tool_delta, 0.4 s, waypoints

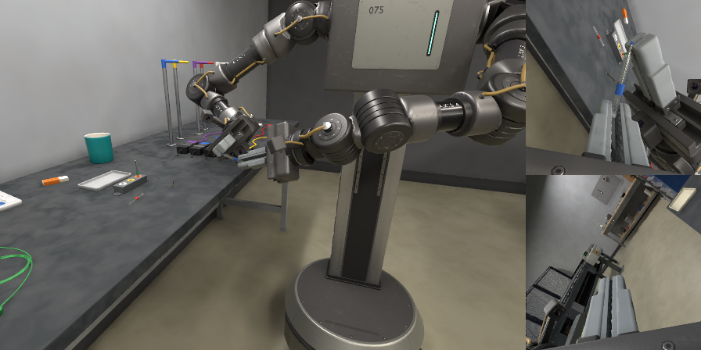R -84 159 565, -13 0 -99, -70 70 9, 1. L -36 194 591, -82 36 45, -1 -80 60, 6. Camera 1128, 1 35 94, 100 -2 0

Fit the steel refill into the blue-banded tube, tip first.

R500500500500500500517 L500500500500500500494
